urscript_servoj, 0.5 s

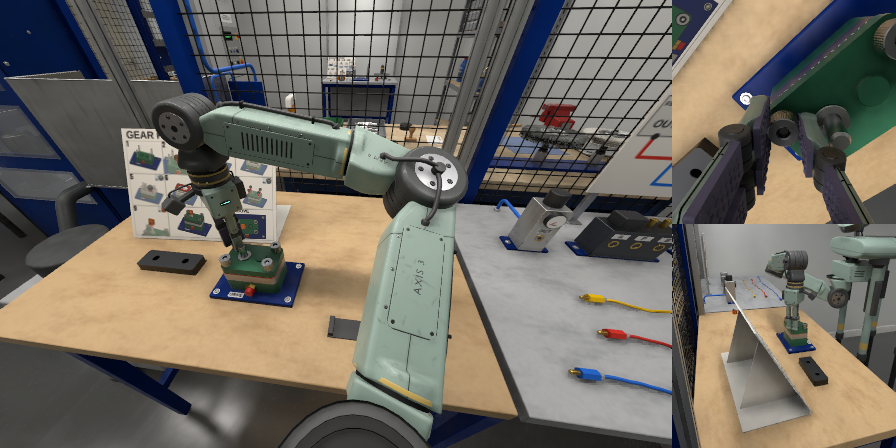R joints 16 113 -73 104 117 -100 133, 554 300 957, 1 1 -100, -63 -78 -1, 20. Torso joints 556. Base. Camera 240 16 1296, 76 14 -63, 18 -98 0
servoj([0.2709, 1.9766, -1.2657, 1.8190, 2.0391, -1.7372, 2.3282])
rq_move(213)
set_torso([0.556])
set_base([0.000, 0.000, 0.0000])

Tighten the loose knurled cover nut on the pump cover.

servoj([0.2709, 1.9750, -1.2636, 1.8215, 2.0386, -1.7389, 2.3148])
rq_move(182)
set_base([0.000, 0.000, 0.0002])
